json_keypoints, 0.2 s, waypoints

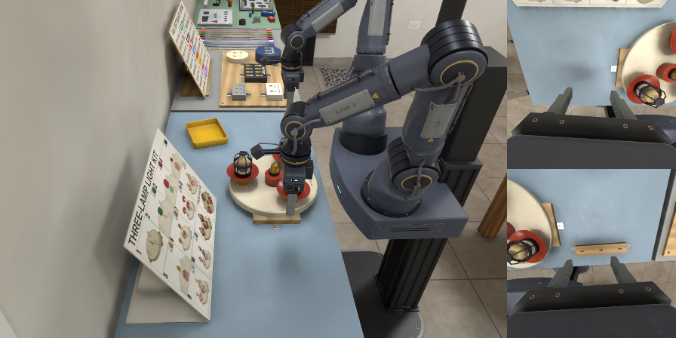R 300 -282 183, 0 0 -100, 0 -100 0, 72. L 358 229 186, 0 0 -100, -10 -100 0, 72. Base. Camera 504 967 854, -6 -79 -61, -100 5 2
{"right": {"points": [300.4, -282.2, 302.7, 300.2, -236.1, 182.8, 300.2, -328.0, 182.7]}, "left": {"points": [357.6, 228.9, 305.7, 353.4, 183.0, 185.8, 362.5, 274.3, 185.6]}, "base": [0.0, 0.0, 0.000]}

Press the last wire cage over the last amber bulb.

{"right": {"points": [300.3, -282.3, 302.7, 300.1, -236.1, 182.8, 300.2, -328.0, 182.6]}, "left": {"points": [351.9, 241.5, 304.2, 352.0, 195.4, 184.3, 352.3, 287.2, 184.1]}, "base": [0.1, 0.0, 0.000]}
